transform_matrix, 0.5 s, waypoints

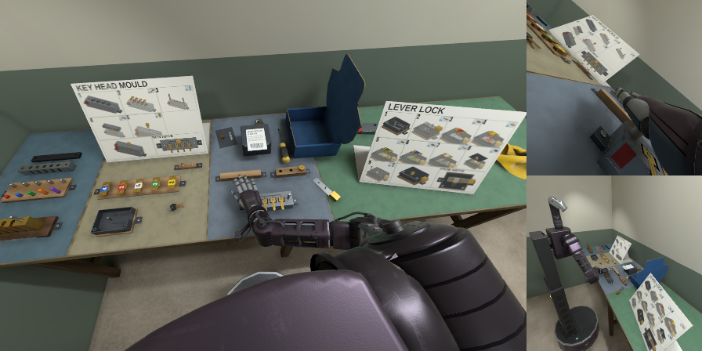R 430 -78 6, 46 0 -89, 89 1 46, 25, tips 47 87 63, 22 120 81, 4 129 86, -14 119 85, -34 103 72. Base. Head -21 58. Camera 110 -27 678, 50 -19 -85, -36 -93 0
matrix: -0.007 0.886 0.463 0.430 1.000 0.006 0.003 -0.078 0.000 0.463 -0.886 0.006; gripper: 0.025; thumb: 0.047 0.087 0.063; index: 0.022 0.120 0.081; middle: 0.004 0.129 0.086; ring: -0.014 0.119 0.085; little: -0.034 0.103 0.072
base: 0.000 0.000 0.000
head: -0.373 1.010

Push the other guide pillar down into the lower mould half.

matrix: -0.003 0.881 0.472 0.431 1.000 0.002 0.003 -0.079 0.002 0.472 -0.881 0.039; thumb: 0.047 0.088 0.063; index: 0.022 0.121 0.081; middle: 0.004 0.128 0.087; ring: -0.014 0.118 0.085; little: -0.034 0.105 0.070
head: -0.372 1.007
